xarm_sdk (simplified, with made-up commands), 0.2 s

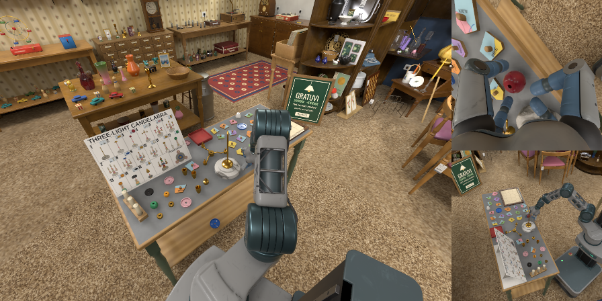R 241 -618 30, 17 -33 -93, 33 91 -26, 60, tips 0 -58 158, 21 0 124, 0 21 124, -57 0 158. Base. Head -59 42. Camera -17 92 800, 38 -63 -68, -85 -52 0
arm.set_servo_cartesian([240.9, -618.1, 30.2, -164.2, 15.4, 164.1])
arm.set_gripper_position(320)
arm.move_thumb(0.0, -58.3, 157.6)
arm.move_index(20.7, 0.0, 124.4)
arm.move_middle(0.0, 21.2, 124.3)
arm.move_ring(-57.5, 0.0, 157.6)
base.move(0.0, 0.0, 0.0)
head.move(-58.7, 42.5)

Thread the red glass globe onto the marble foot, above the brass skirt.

arm.set_servo_cartesian([240.8, -617.8, 17.6, -164.1, 15.4, 164.1])
arm.set_gripper_position(319)
arm.move_thumb(0.0, -58.9, 157.6)
arm.move_index(20.0, 0.0, 125.1)
arm.move_middle(0.0, 21.3, 124.6)
arm.move_ring(-57.5, 0.0, 157.5)
